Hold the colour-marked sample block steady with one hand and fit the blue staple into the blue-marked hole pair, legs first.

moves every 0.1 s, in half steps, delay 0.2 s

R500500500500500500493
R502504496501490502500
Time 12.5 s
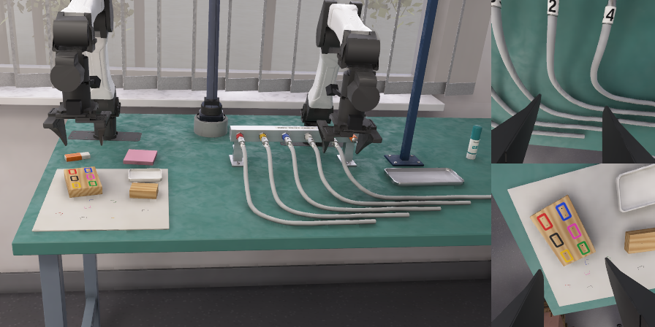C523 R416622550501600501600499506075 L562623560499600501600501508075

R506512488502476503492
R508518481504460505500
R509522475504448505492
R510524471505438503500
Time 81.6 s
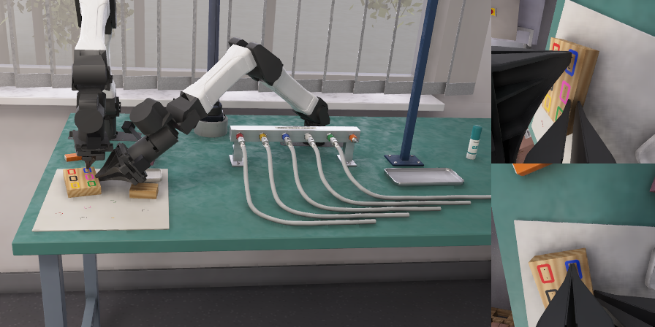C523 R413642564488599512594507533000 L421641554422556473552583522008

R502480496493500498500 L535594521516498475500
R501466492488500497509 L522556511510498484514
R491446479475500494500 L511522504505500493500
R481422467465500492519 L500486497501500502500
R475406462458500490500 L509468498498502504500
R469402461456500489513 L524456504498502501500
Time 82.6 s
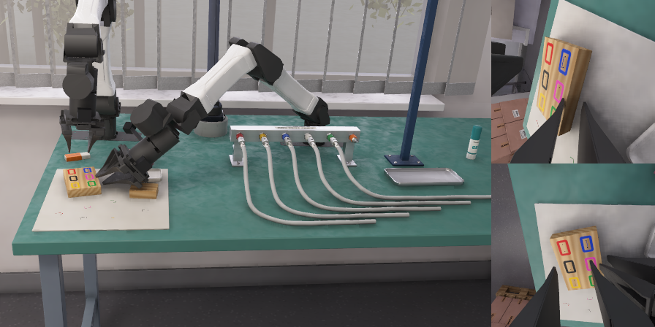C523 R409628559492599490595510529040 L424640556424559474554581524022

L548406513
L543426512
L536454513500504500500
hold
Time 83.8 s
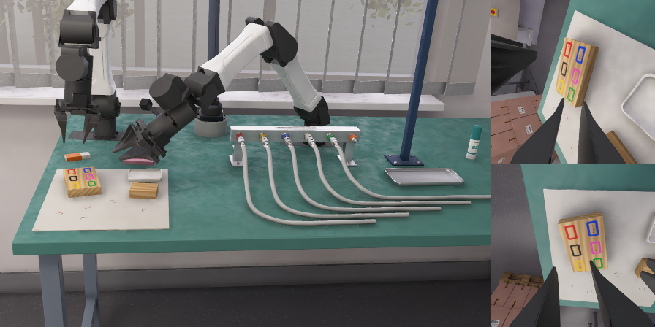C523 R408625558493599486595511530040 L432627558423557473553582522022

hold
hold
hold
hold
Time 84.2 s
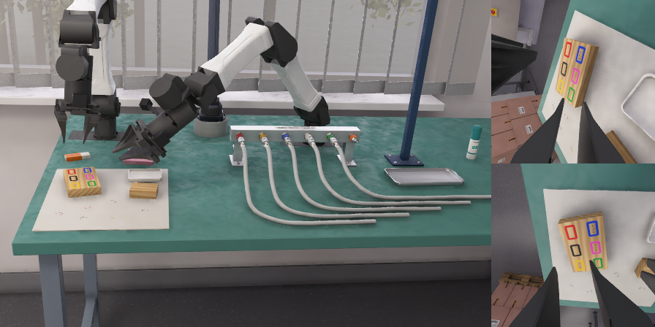C523 R408625558493599486595511530040 L432627558423557473553582522022

hold
hold
hold
hold
hold
hold
hold
hold
hold
hold
hold
hold
hold
hold
hold
hold
hold
hold
hold
hold
hold
hold
hold
hold
hold
hold
hold
hold
hold
hold
hold
hold
hold
hold
hold
hold
hold
hold
hold
hold
hold
hold
hold
hold
hold
hold
hold
hold
hold
hold
hold
hold
hold
hold
hold
hold
hold
hold
hold
hold
hold
hold
hold
hold
hold
hold
hold
hold
hold
R499484496
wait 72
done
